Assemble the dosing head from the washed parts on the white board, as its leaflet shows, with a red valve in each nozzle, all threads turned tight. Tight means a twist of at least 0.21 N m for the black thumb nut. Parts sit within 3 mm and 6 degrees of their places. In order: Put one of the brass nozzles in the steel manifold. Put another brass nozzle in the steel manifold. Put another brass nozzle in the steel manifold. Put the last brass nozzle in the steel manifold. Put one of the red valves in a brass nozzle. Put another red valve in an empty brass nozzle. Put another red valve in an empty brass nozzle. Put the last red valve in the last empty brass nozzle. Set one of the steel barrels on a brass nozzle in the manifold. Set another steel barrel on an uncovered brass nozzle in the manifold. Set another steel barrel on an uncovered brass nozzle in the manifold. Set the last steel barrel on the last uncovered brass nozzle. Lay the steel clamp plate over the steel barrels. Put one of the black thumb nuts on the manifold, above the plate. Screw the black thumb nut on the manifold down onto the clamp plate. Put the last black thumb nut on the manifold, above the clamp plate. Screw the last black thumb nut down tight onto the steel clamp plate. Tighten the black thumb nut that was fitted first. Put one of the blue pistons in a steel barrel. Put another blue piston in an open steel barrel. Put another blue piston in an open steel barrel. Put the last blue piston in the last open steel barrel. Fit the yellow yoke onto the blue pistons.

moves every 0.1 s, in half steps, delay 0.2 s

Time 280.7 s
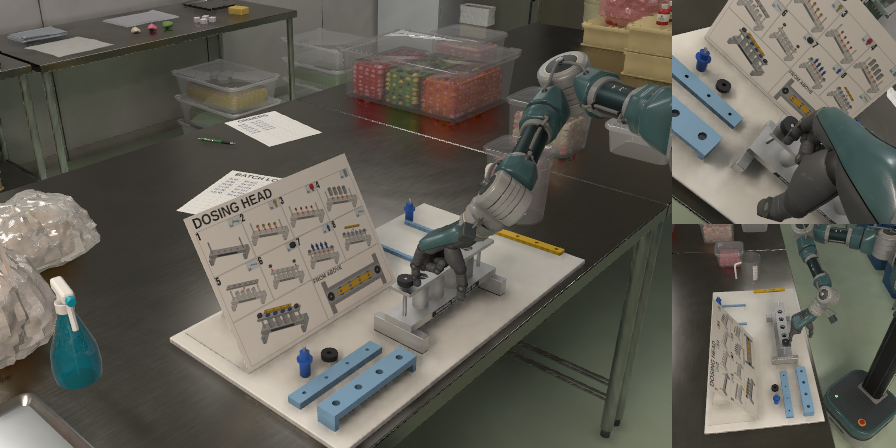C527 R539679541499600500416499554050t515500625i515586626m506544574r490540566l478539559e605601593

R483498503i501508499
R483498509i499510499
R485498516i499511499
R490498521i499511498
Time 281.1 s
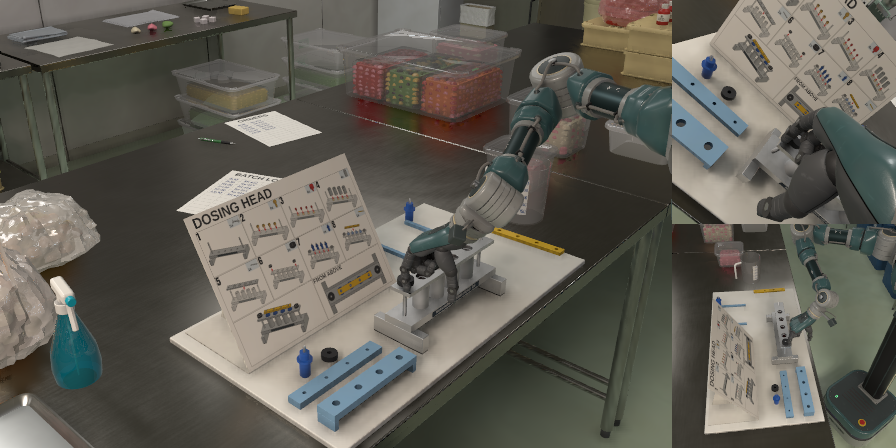C527 R535679540499600499416499554051t515500625i518587626m506544574r490540566l478539559e601601591

R499498524i498509498
R507498527
R514498522i496502499
R520498517i496498500e524490510
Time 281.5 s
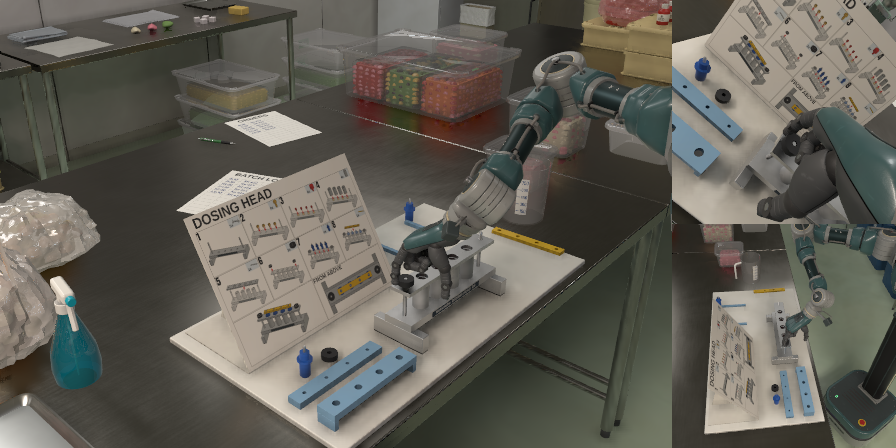C527 R533679543499600499415499553057t515500625i520599625m506544574r490540566l478539559e603601592

R523498508i496495501e523494508
R524498504i495493501e523496508
Ri496491501
R508500497i498490502
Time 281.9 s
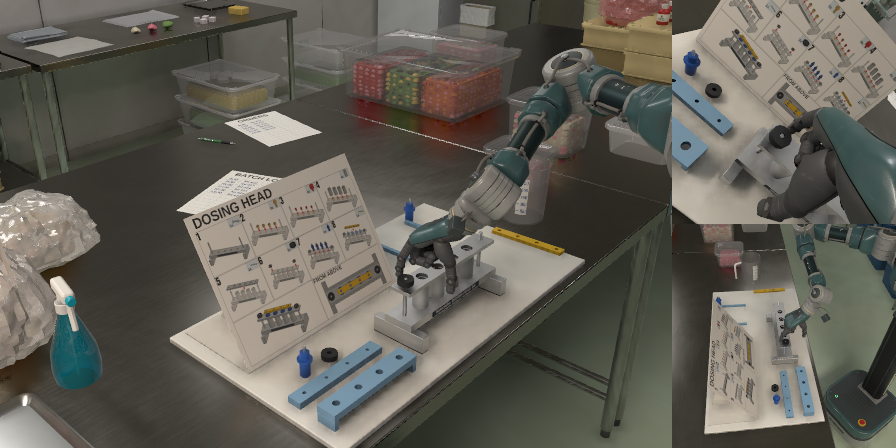C527 R537679547498600500416499554058t515500625i515603624m506544574r490540566l478539559e608600594

Ri501492502
Ri502494501
R501500496
R507500490i503496501
R514500483i503497501
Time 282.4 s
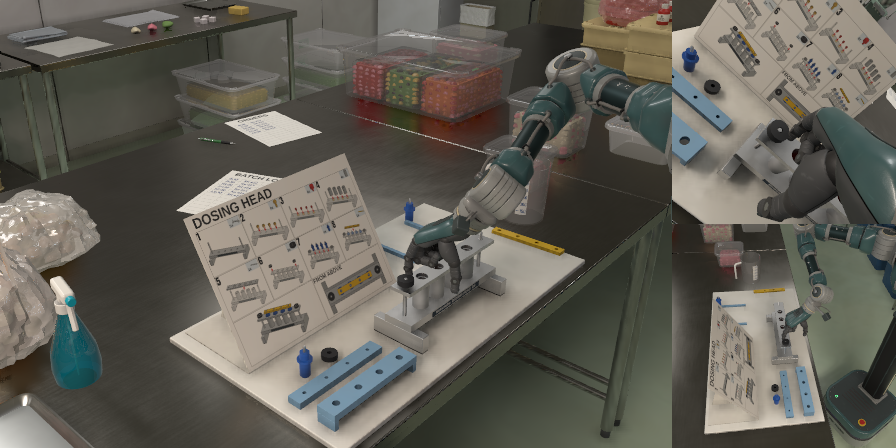C527 R538679548499600500416499554054t515500625i512594625m506544574r490540566l478539559e609600594

R515500476
R511500472i504496501
R502500469
R492500468i506497501
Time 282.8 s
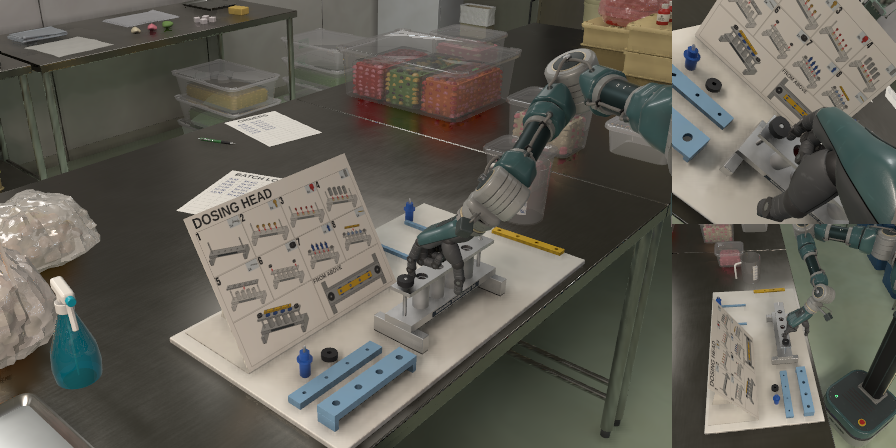C527 R540679546498600500416499555054t515500625i512594625m506544574r490540566l478539559e609600594

R484500468
R478500473i506503500
R479500488i503505500
R482498496i501506500
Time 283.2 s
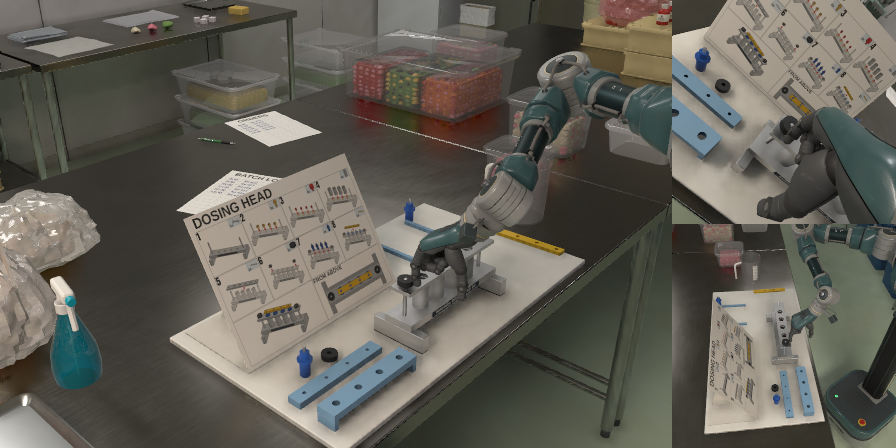C527 R540679541498600500416499555051t515500625i516587626m506544574r490540566l478539559e604601592

R484498502i498504500
R486498506
R489498511i498502499
R493498518i497504499
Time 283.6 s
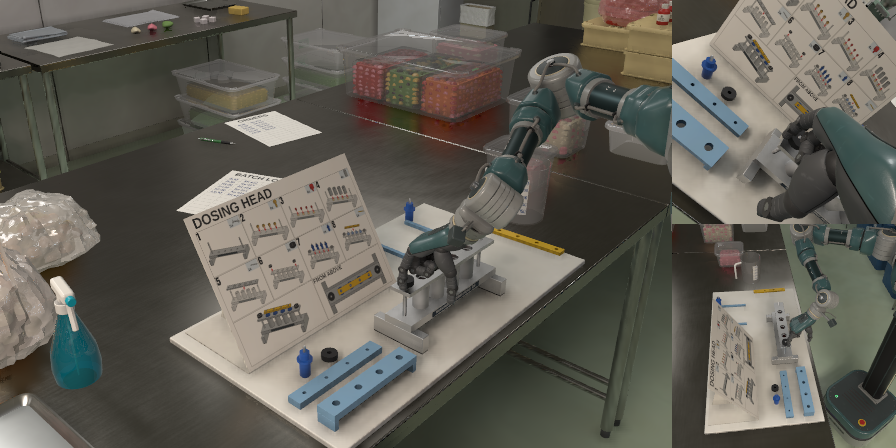C527 R535679539499600500416499554053t515500625i518593626m506544574r490540566l478539559e601602591

R499500524i497505498
R507500527i496506498
R516500527
R523498520e526490511
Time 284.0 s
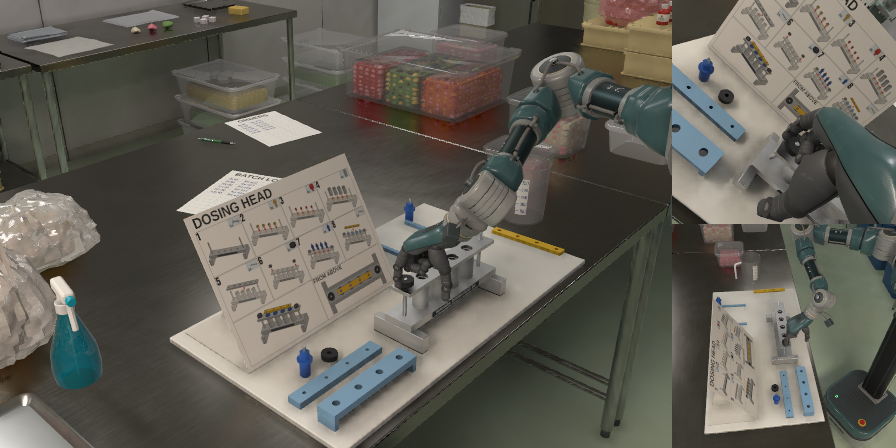C527 R533679542499600499415499553054t515500625i518593626m506544574r490540566l478539559e602601592

R526498511i495495501
R527498501i496492502
R525500494i498490502
R521502487i500490502
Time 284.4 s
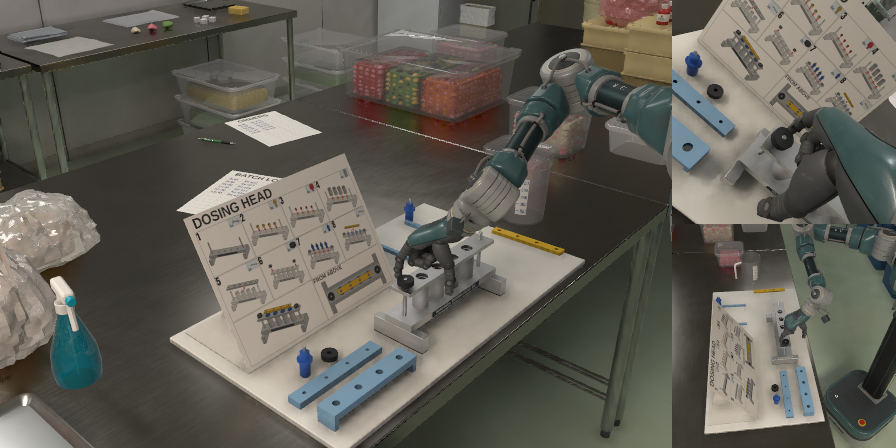C527 R536679547498600499416499554058t515500625i514602623m506544574r490540566l478539559e607600594

R517502480i501490502
R514500474i503491502
R518496470i503491502
R522490469i504494501
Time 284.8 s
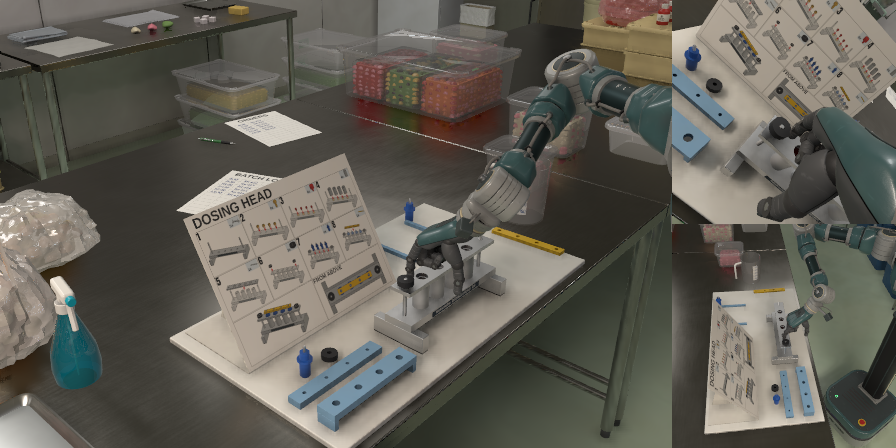C527 R540679546498600500416499554055t515500625i511597624m506544574r490540566l478539559e609601594

R518482476
R510476487i501504500
R501482496i500506499
hold
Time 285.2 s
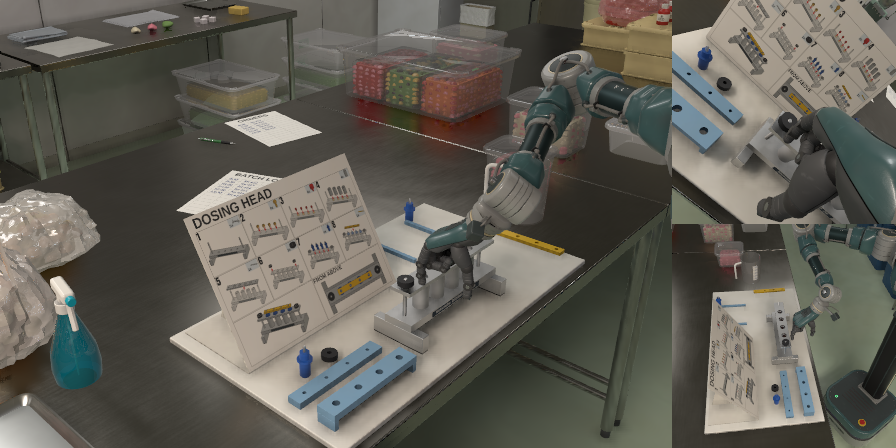C527 R543677541498600500416499554051t515500625i515588626m506544574r490540566l478539559e607601594

hold
hold
hold
Re511514503
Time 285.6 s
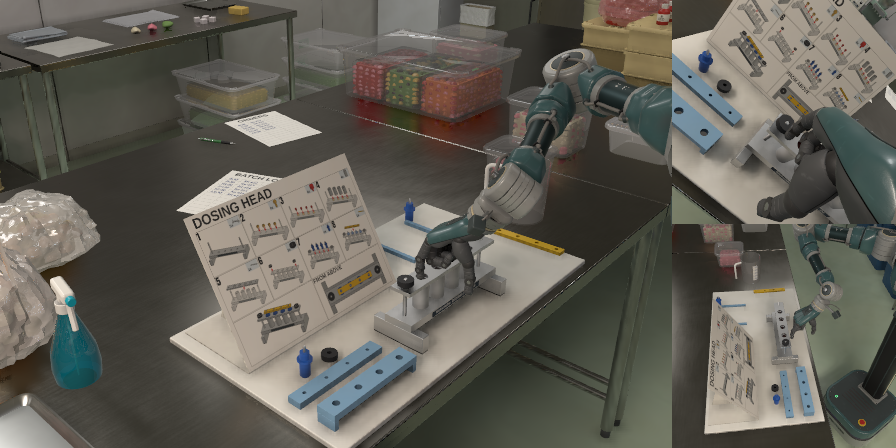C527 R543675541499600500416499554054t515500625i515594625m506544574r490540566l478539559e608600594

R501498496e521538504
Re527550504
R501500499e527546504
Re527546501
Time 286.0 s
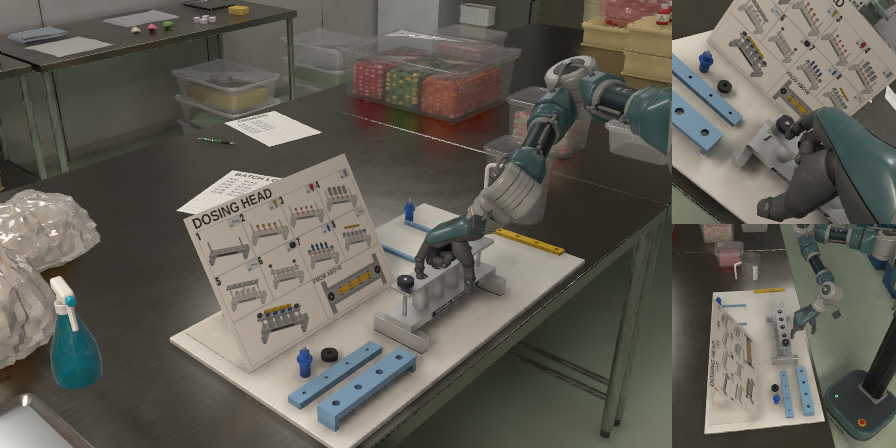C527 R543675540499600499416499554054t515500625i515594625m506544574r490540566l478539559e609603594

Re525546500
Re525548497
R500498497e524546495
Re523544494
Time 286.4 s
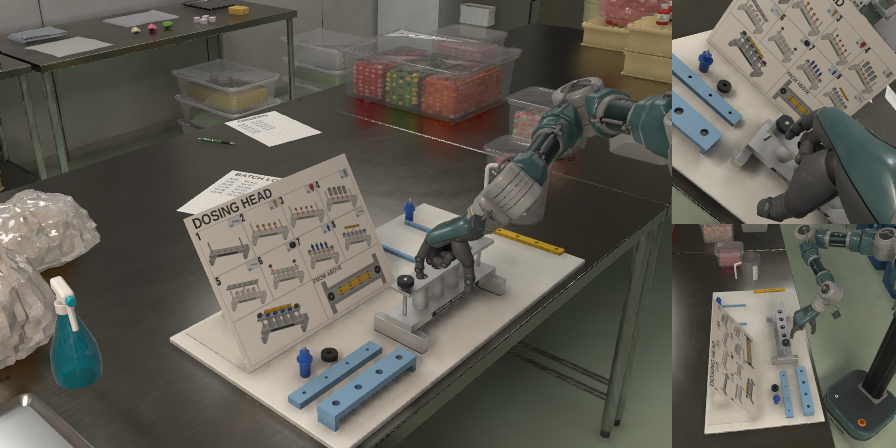C527 R543675541499600499416499554054t515500625i515594625m506544574r490540566l478539559e614613594

Re521542493
Re524548490
Re524550487
Re524552484
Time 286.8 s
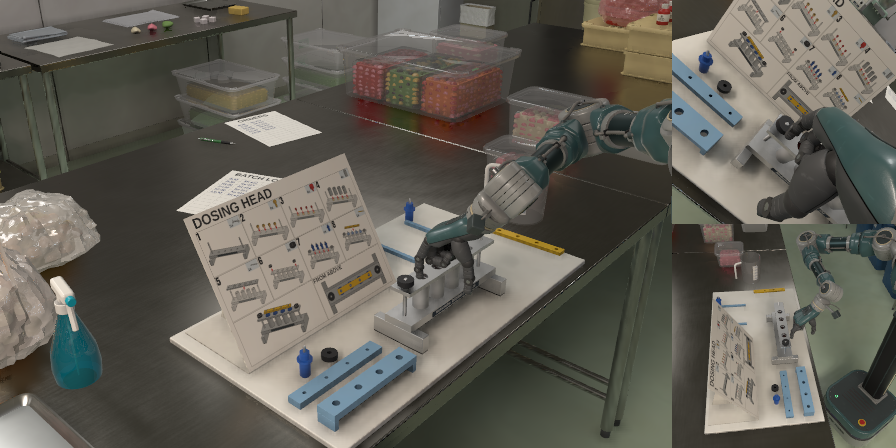C527 R543675541499600499416500554054t515500625i515594625m506544574r490540566l478539559e617623592

R500498497501500501500e524554481
Re524558476
Re524560473
Re524562467
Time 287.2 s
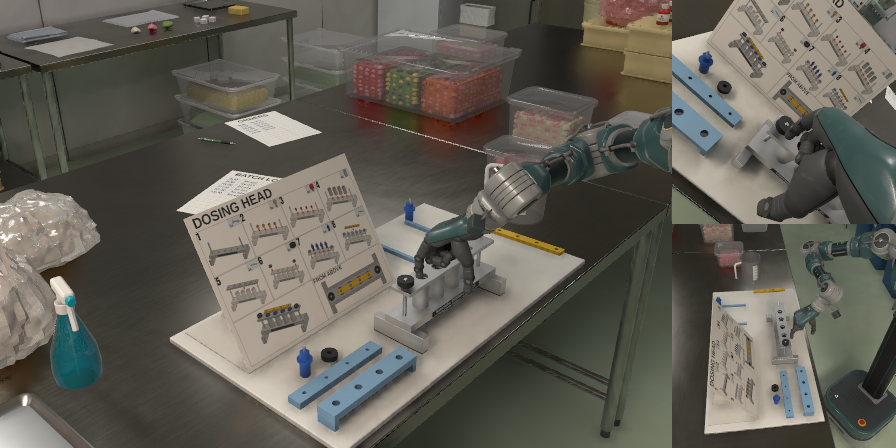C527 R543675541499600499416499554054t515500625i515594625m506544574r490540566l478539559e621634589

Re522566460
R500498497e522568454
R500498497501500501500e522570446
Re519570438
